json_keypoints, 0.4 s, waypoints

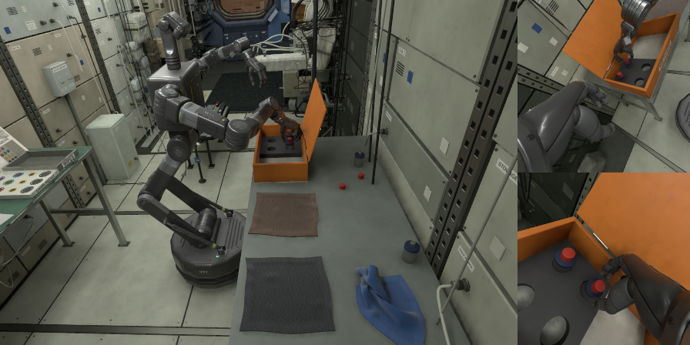R 516 1 84, 0 0 -100, 97 26 0, 46, tips 15 16 124, 24 77 126, 6 77 125, -10 41 63, -22 39 57. L 343 289 282, 0 1 -100, -82 58 1, 41, tips 15 -19 124, 24 -75 125, 6 -75 125, -10 -40 66, -22 -39 59. Base. Camera 503 -1380 797, -10 83 -55, 99 7 -7
{"right": {"points": [515.6, 1.6, 204.5, 483.8, -7.3, 84.5, 547.3, 9.6, 84.4], "thumb": [15.0, 16.2, 124.4], "index": [24.0, 77.1, 125.9], "middle": [6.4, 76.9, 125.3], "ring": [-10.0, 40.7, 63.4], "little": [-21.6, 39.4, 56.9]}, "left": {"points": [343.8, 288.6, 402.2, 318.3, 307.1, 282.4, 368.4, 271.8, 281.9], "thumb": [15.1, -18.7, 124.0], "index": [23.8, -75.0, 125.2], "middle": [5.9, -74.9, 125.0], "ring": [-10.2, -40.0, 65.9], "little": [-21.8, -39.4, 59.5]}, "base": [0.0, 0.0, 0.000]}

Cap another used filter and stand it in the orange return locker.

{"right": {"points": [515.4, 1.6, 208.9, 483.3, -7.4, 88.9, 547.4, 9.6, 88.8], "thumb": [15.1, 15.5, 124.4], "index": [24.0, 77.3, 125.9], "middle": [6.4, 76.8, 125.2], "ring": [-10.0, 40.4, 65.2], "little": [-20.8, 38.9, 59.1]}, "left": {"points": [343.7, 288.7, 402.2, 318.1, 307.2, 282.4, 368.4, 271.8, 282.0], "thumb": [15.5, -18.0, 124.0], "index": [23.7, -75.3, 125.1], "ring": [-10.3, -40.0, 65.9], "little": [-21.3, -39.5, 59.6]}, "base": [0.0, 0.1, 0.000]}
